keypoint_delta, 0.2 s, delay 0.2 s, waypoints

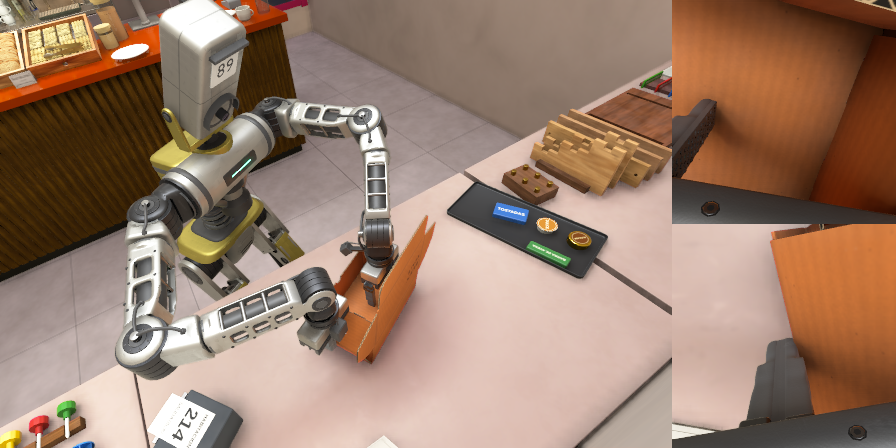R -99 738 355, -1 100 0, 54 1 84, 0. L 26 813 543, 1 100 1, 54 -1 84, 98. Base. Camera 829, -8 72 69, 99 12 0

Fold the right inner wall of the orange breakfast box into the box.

R516495521500501500500501500 L497516498507494515502506508 B499500500
